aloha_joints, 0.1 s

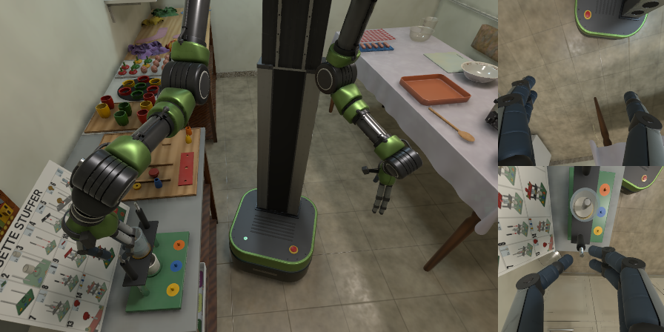R joints -2 35 63 -35 -81 -116, 702 -255 256, -2 2 -100, -48 88 3, 23, tips 0 -21 146, 12 19 146, -12 19 147. L joints 47 -18 90 -28 -100 -45, 170 390 24, 0 0 -100, -100 0 0, 126, tips 0 75 145, 12 -74 147, -12 -74 147. Torso joints 816. Base. Camera 906 117 809, -68 -20 -70, -26 96 -2
[0.819, -0.318, 1.573, -0.493, -1.752, -0.782, 1.00, 0.000, 0.075, 0.145, 0.012, -0.074, 0.147, -0.012, -0.074, 0.147, -0.040, 0.614, 1.093, -0.605, -1.407, -2.027, 0.18, 0.000, -0.021, 0.146, 0.012, 0.019, 0.146, -0.012, 0.019, 0.147, 0.816, 0.000, 0.000, 0.000]

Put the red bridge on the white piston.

[0.819, -0.318, 1.573, -0.493, -1.752, -0.782, 1.00, 0.000, 0.075, 0.145, 0.012, -0.074, 0.147, -0.012, -0.074, 0.147, -0.039, 0.617, 1.104, -0.603, -1.421, -2.037, 0.18, 0.000, -0.020, 0.146, 0.012, 0.020, 0.146, -0.012, 0.019, 0.147, 0.816, 0.000, 0.000, 0.000]
